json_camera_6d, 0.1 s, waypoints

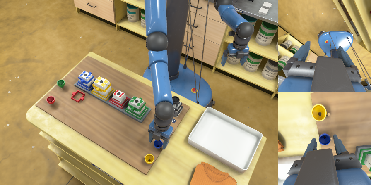R 87 227 1243, -6 69 72, -86 -40 31, 58. L 502 -160 1472, 1 60 80, -100 6 -4, 94. Base. Camera 1188, 0 -60 -80
{"right": {"position": [0.087, 0.227, 1.243], "rotation": [-0.503, 0.601, -0.621, -0.862, -0.401, 0.310], "gripper": 0.058}, "left": {"position": [0.502, -0.160, 1.472], "rotation": [0.077, 0.795, -0.602, -0.997, 0.065, -0.042], "gripper": 0.094}, "base": [0.000, 0.000, 0.000]}

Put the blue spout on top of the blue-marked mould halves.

{"right": {"position": [0.087, 0.235, 1.253], "rotation": [-0.510, 0.596, -0.620, -0.857, -0.408, 0.313], "gripper": 0.035}, "left": {"position": [0.502, -0.160, 1.471], "rotation": [0.083, 0.796, -0.599, -0.997, 0.068, -0.048], "gripper": 0.094}, "base": [0.000, 0.000, 0.000]}
